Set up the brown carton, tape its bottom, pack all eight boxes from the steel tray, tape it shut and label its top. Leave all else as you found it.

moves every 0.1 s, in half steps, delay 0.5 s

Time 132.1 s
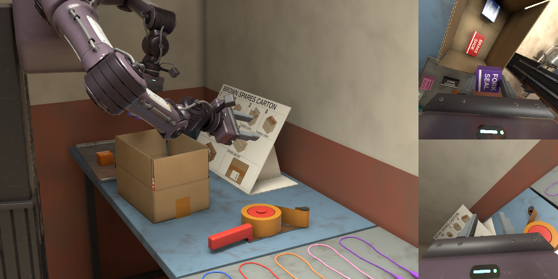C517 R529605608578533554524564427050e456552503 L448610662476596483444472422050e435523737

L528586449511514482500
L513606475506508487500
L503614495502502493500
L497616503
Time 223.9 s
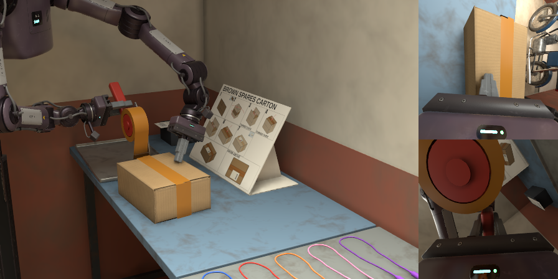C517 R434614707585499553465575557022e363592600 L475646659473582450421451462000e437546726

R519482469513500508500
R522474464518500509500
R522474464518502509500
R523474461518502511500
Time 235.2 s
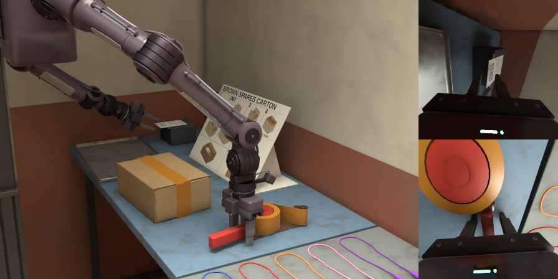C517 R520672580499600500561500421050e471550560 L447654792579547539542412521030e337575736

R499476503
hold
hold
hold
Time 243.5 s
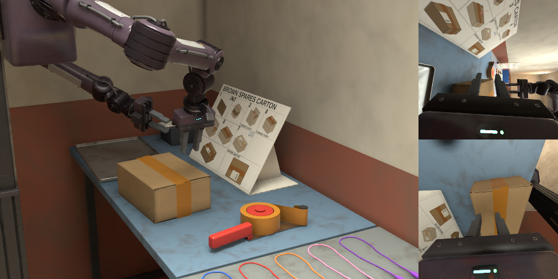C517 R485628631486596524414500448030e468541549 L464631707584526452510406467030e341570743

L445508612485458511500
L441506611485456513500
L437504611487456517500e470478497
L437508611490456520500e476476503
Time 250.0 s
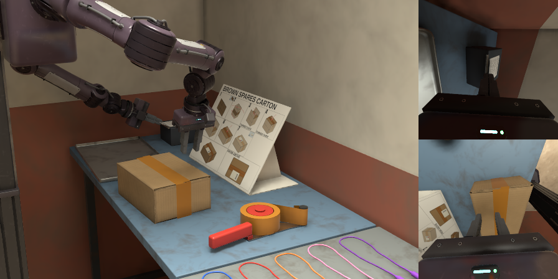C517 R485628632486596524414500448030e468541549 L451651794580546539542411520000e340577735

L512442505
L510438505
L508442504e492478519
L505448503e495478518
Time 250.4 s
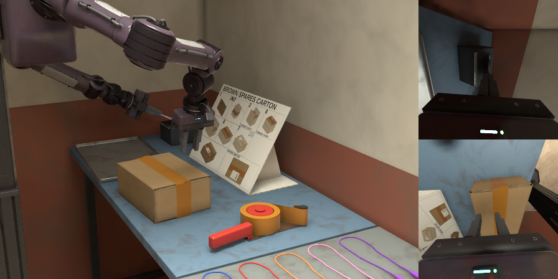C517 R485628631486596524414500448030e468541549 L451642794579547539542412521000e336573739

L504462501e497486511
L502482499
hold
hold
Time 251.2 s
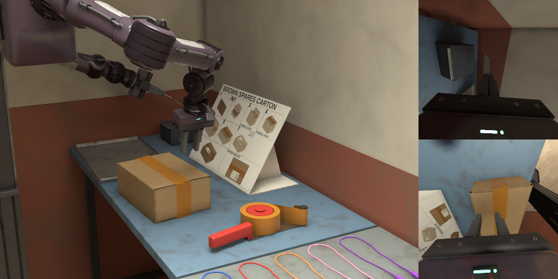C517 R485628631486596524414500448030e468541549 L455623796579547539542412521000e331565744

L515494403502516499500e491502492
L517492396502518499500e494500496
L518492398502522499500
L518490398500526500500
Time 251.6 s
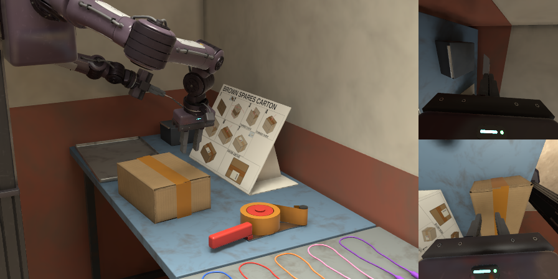C517 R485628632486596524414500448030e468541549 L455623792580547538543412519000e331565744

L517490396500528500500
L515488396502532499500
L517488394503534501500e510496512
L517488394503536501500
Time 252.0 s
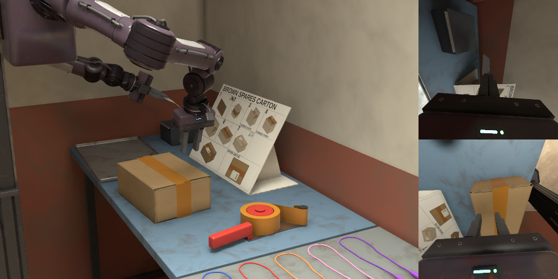C517 R485628631486596524414500448030e468541549 L459622771584546528544411513000e328565742

L515488396503538501500
L515488395503538501500
L515488395503540501500
L512492393503542501500
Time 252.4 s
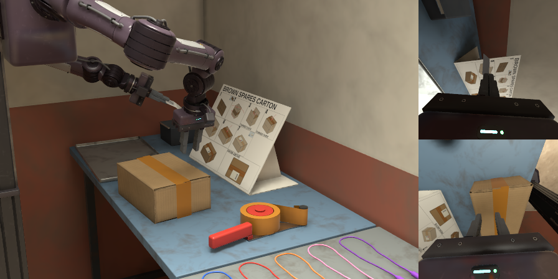C517 R485628631486596524414500448030e468541549 L463620748588546509546411502000e328565741

L510494394501542502500
L508496394501542502500e550518505
L506498395500542500500e556520503
L506502395498540501500e561524495
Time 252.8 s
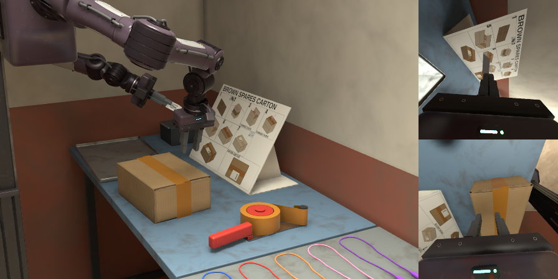C517 R485628631486596524414500448030e468541549 L466617724587547485546412486000e332566743

L505506396497538503500
L502508394497538503500
L501512397497536503500
L501514399496532501500
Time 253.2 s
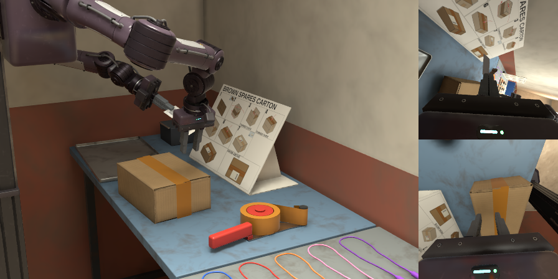C517 R485628631486596524414500448030e468541549 L469616701577549459540413471000e340570744

L501514403494528502500
L498512423496520501500
L498510446498514501500
L496506474
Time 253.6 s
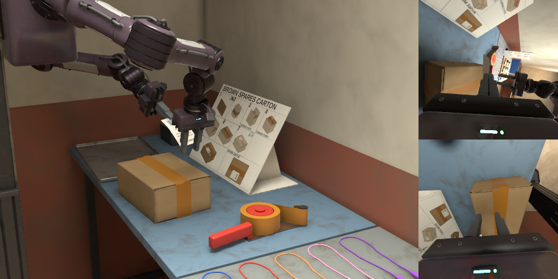C517 R485628631486596524414500448030e468541549 L470618677561549437531413463000e354575742

L496500495
hold
hold
hold
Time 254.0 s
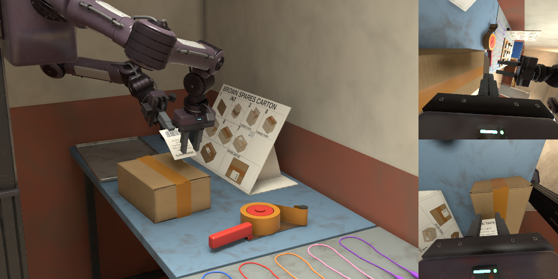C517 R485628631486596524414500448030e468541549 L471622658548547426525412460000e366580735

hold
hold
hold
hold
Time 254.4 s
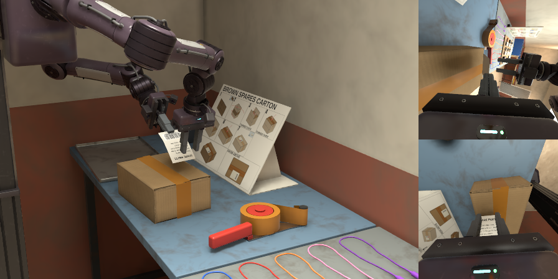C517 R485628631486596524414500448030e468541549 L471622656546547425524412460000e368581734

R498498501 L497516503
R499498498 L496534506
L494542506
R499500503 L492540509
R490514516 L491540511
R480528529 L488538514
R474534538 L487538517
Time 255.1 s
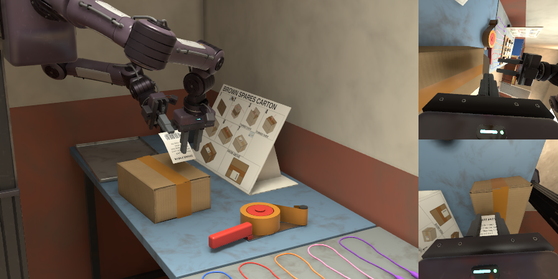C517 R485628631486596524414500448030e468541549 L471624656546547425524412460000e368581734

R475536540 L488538516
R477536534 L490536514
R481536525 L492532509
R487532517 L495520504
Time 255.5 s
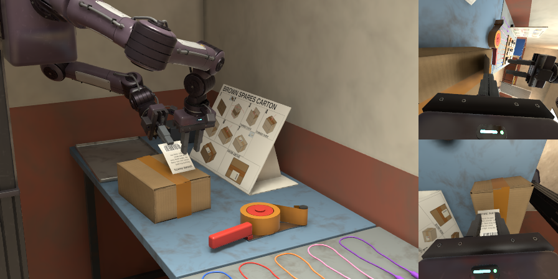C517 R485629632486596524414500448030e468542550 L470633658546547425524412460000e368582732

R494530506
R495530504
R496528501
R496516501
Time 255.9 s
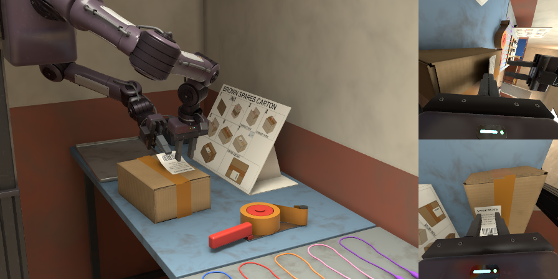C517 R480637640485596524415500448030e470548556 L468642661546547425524412460000e367582731

hold
L494500502501500502500
hold
L494500502501500502514
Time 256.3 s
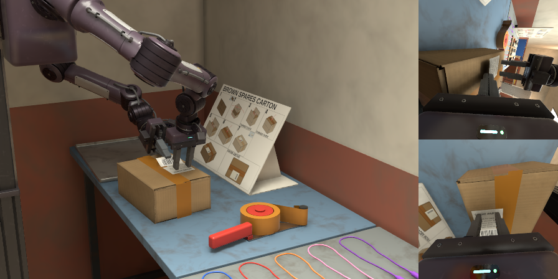C517 R479645642485596524414500448030e470552559 L468644661546546425524411460000e367583731

hold
hold
hold
hold
hold
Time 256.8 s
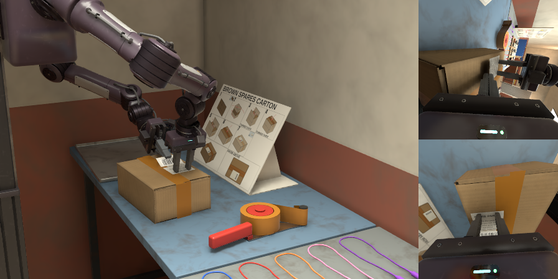C517 R479646643486596524414500448030e469553559 L468644661546547425524412460000e368583731

hold
L495500504
L495496504e503494510
hold
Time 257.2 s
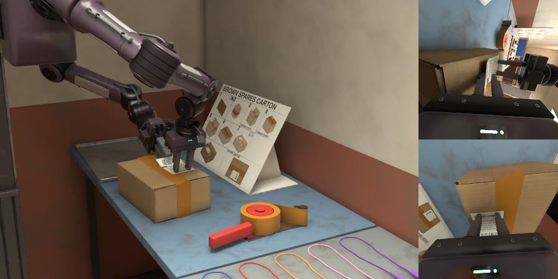C517 R479646643486596524415501448030e469553559 L468644661547546425524411460013e368583731

L494498506
L487496519
R496504501 L476494537
R497496503 L468488546
R492488509 L468478550
R481488527 L466460553
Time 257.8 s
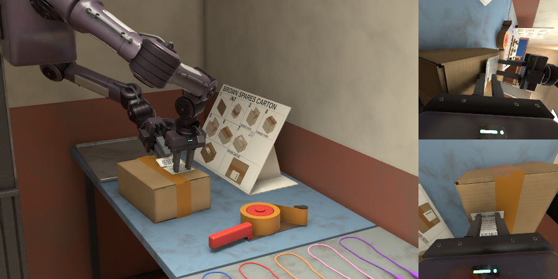C517 R479646643486596524414500448030e469553559 L467643662546547425525412460014e368582732

R472494538 L465448553
R479506528 L468450546
R491514511 L475460533
R498512501 L486478515
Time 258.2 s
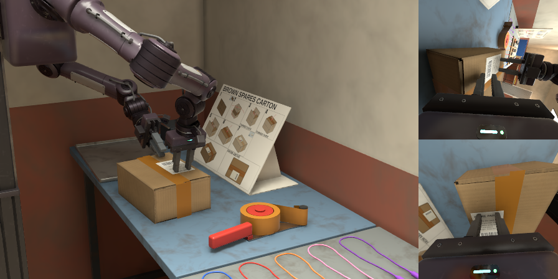C517 R479646643486596524414500448030e469553559 L462642670546547425525412460014e363580736

R497504499500498500500 L497492503
R498496501
R496490506
R483488524
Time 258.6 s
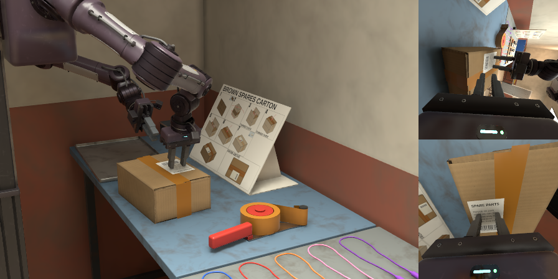C517 R475646649486596524415500448030e470555563 L455631681546547425525412460014e354573744

R472492538
R478506528
R490516509
R498512501
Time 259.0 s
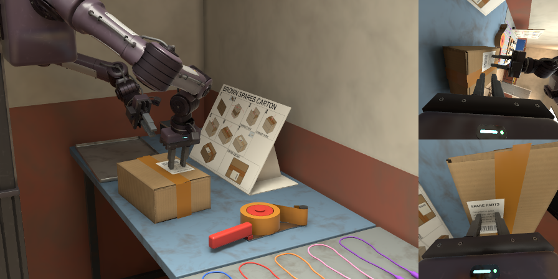C517 R475646649486596524415500447030e470555564 L455630682546547425525412460014e352572745

hold
R500496500
R495490504
R485488524
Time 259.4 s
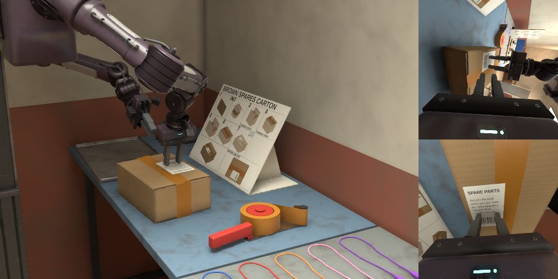C517 R470646656486596523415500447030e471558568 L454630682546547425525412460014e352572745

R472492538
R478506528
R490516509
R498512501
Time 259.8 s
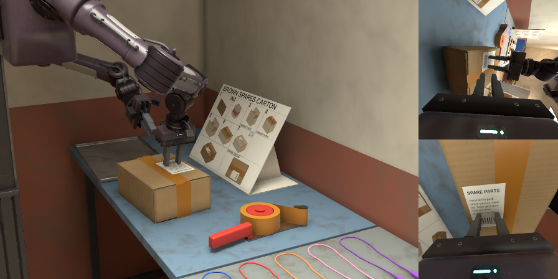C517 R471646656486596524415500448030e471558569 L455630682546547425525412460014e352572745

R499502498
R499482498
R503456495e513480494
R508430485e516468484
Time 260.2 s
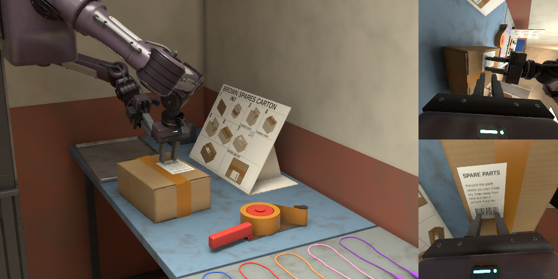C517 R467646662486596523415500447030e471560573 L454630682546547425525412460014e352572745

R510418474e515464474
R510428474
R508448481
R505472490
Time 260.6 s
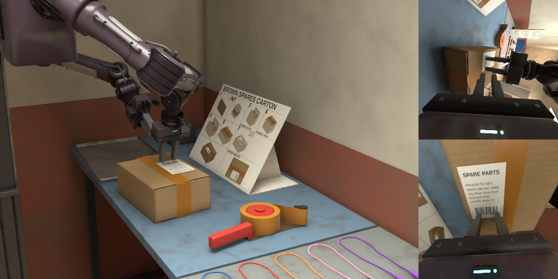C517 R467644662486596524415500447030e471560574 L455630682546547425525412460014e352572745

hold
hold
hold
R503482478500500500540e505474484 L490482509499500498540
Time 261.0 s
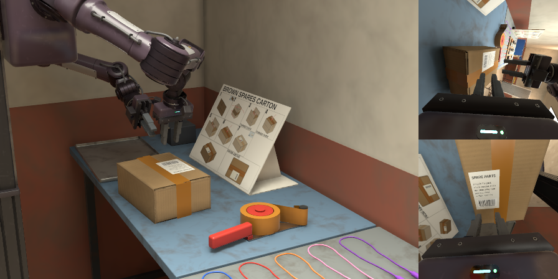C517 R469628657486596524415501447030e474553568 L454630682546547425525412460014e352572745

R511464455500500500540e504454461 L484466522499500498540
R515454441500500500540 L478452530500500500540
R513452435500500500540 L474448531500500500540
R513454443500500500534 L478454530500500500540
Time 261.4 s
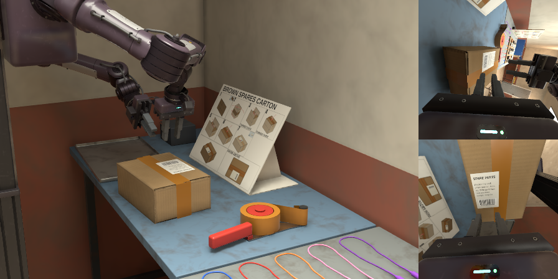C517 R470626657486596524415500447030e474551567 L455630682546547425525412460014e352572745

R511466457 L484466522500500500540
R505482477 L491482511500502500533
hold
hold
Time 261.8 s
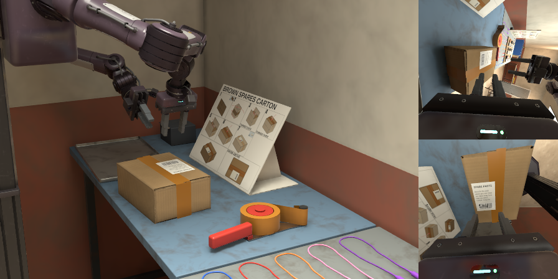C517 R473618647486596524415500448053e474544560 L451622688546547425525412460026e348567749

hold
hold
R497498497
hold
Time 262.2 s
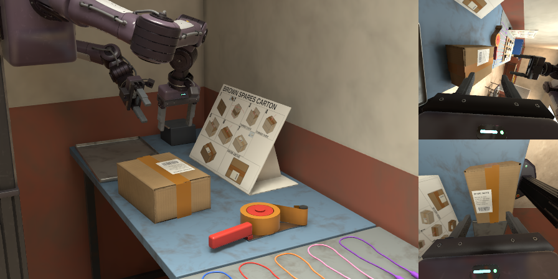C517 R475612639486596524415500447080e471538551 L449616692546547425525412460068e344562752

hold
hold
hold
hold
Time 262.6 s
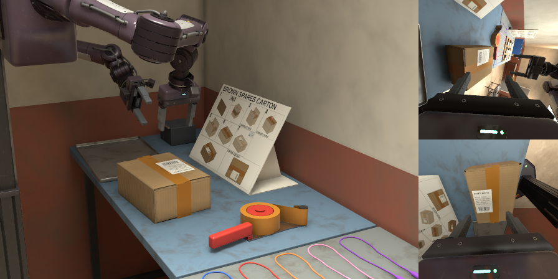C517 R475612639486596524415500447080e471538551 L449616692546547425524412460080e344562752

hold
hold
hold
hold
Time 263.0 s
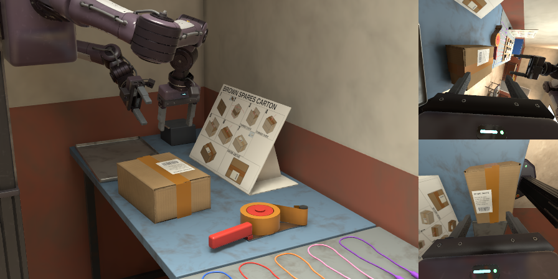C517 R475612639486596523415500447080e471538551 L449616692546547425524412460080e344562752

hold
hold
hold
hold
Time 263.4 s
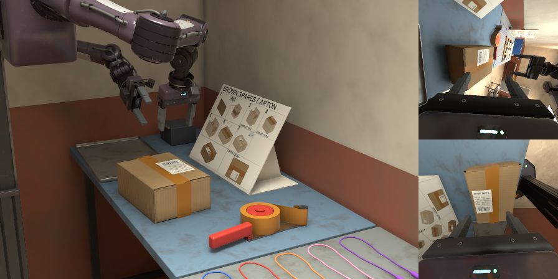C517 R475612639486596523415500447080e471538551 L449616692546547425524412460080e344562752

done
